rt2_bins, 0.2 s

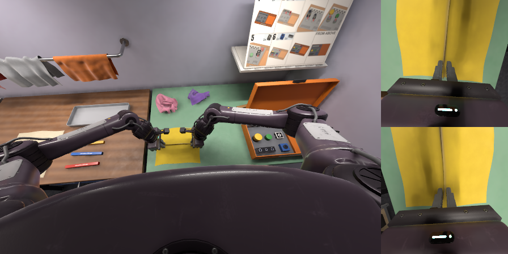R 378 -44 15, 1 25 -97, 100 -3 0, 9. L 385 126 15, -1 -25 -97, -100 3 0, 10. Base. Head -6 62. Camera 118 -6 710, 47 -5 -88, -10 -99 0

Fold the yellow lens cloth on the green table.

0 128 128 128 128 128 128 241 128 127 129 129 128 128 239 128 128 128 128 128
